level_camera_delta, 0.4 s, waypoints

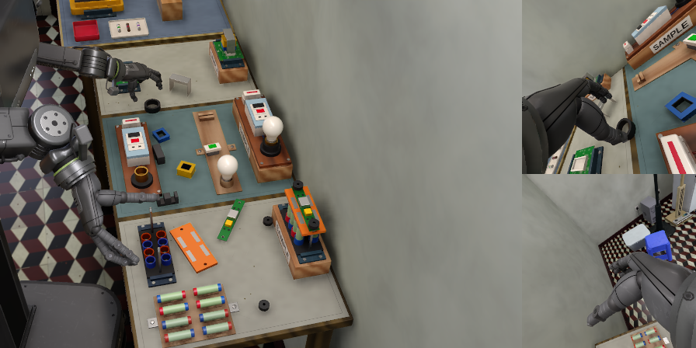R -130 809 672, 92 39 -2, -20 44 -88, 81, tips 13 -10 103, 18 89 104, 3 90 105, -11 90 102, -24 88 86. L -246 1242 1533, 21 96 19, -82 28 -50, 64, tips 13 -1 104, 20 -78 106, 6 -78 105, -8 -34 55, -18 -33 50. Base. Camera 1339, 5 71 70, 100 -6 0

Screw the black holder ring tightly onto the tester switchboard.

R500500500 L505545538492493509500t500500500i500500500m500500500r500500500l500500500 B500500500
